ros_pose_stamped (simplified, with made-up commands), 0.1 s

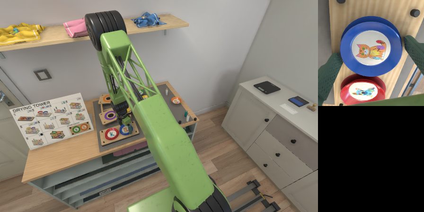R 725 128 49, 0 0 -100, -92 -40 0, 104. Base. Camera 16 162 921, 66 -28 -69, -39 -92 0
pose: {position: {x: 0.7246, y: 0.1282, z: 0.0486}, orientation: {x: 0.836, y: -0.548, z: 0.001, w: 0.001}}
gripper: {position: 0.1040}
base: {forward: 0.0000, left: 0.0000, turn_left: 0.000}

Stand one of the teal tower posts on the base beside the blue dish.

pose: {position: {x: 0.7237, y: 0.1247, z: 0.0726}, orientation: {x: 0.838, y: -0.546, z: 0.001, w: 0.001}}
base: {forward: 0.0001, left: 0.0002, turn_left: 0.000}
